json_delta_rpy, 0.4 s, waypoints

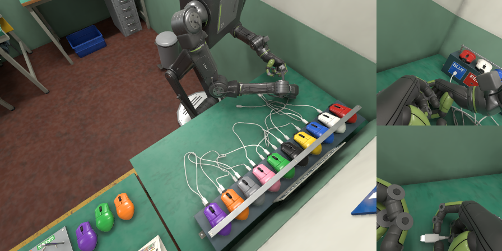R 471 107 -4, -32 39 -86, 78 63 0, 0, tips 17 35 106, 28 57 108, 6 43 67, -10 40 60, -21 40 54. L 402 72 90, 50 -72 -47, -82 -57 0, 9, tips 18 -29 106, 17 -64 108, 6 -43 74, -10 -41 66, -22 -39 59. Base. Camera 513 -745 855, -34 34 -87, 77 63 -5

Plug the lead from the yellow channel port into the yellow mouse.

{"right": {"position": {"x": -0.3, "y": -3.7, "z": 12.8}, "rotation": {"roll": -0.4, "pitch": 0.3, "yaw": 0.1}, "thumb": {"thumb_x": 2.1, "thumb_y": 12.3, "thumb_z": -7.2}, "index": {"index_x": -7.5, "index_y": -11.3, "index_z": -7.5}, "middle": {"middle_x": 0.1, "middle_y": 1.0, "middle_z": -3.9}, "ring": {"ring_x": 0.0, "ring_y": 1.0, "ring_z": -3.0}, "little": {"little_x": 0.0, "little_y": 1.0, "little_z": -2.0}}, "left": {"position": {"x": 0.9, "y": -0.8, "z": -0.4}, "rotation": {"roll": 0.1, "pitch": 0.0, "yaw": 0.0}, "thumb": {"thumb_x": -1.7, "thumb_y": -1.3, "thumb_z": -0.1}, "index": {"index_x": -0.1, "index_y": 0.3, "index_z": 0.0}, "middle": {"middle_x": 0.0, "middle_y": -0.2, "middle_z": -0.2}, "ring": {"ring_x": 0.0, "ring_y": 0.0, "ring_z": -0.4}, "little": {"little_x": 0.3, "little_y": 0.0, "little_z": -0.4}}, "base": {"forward": -0.1, "left": 0.3, "turn_left": 0.0}}
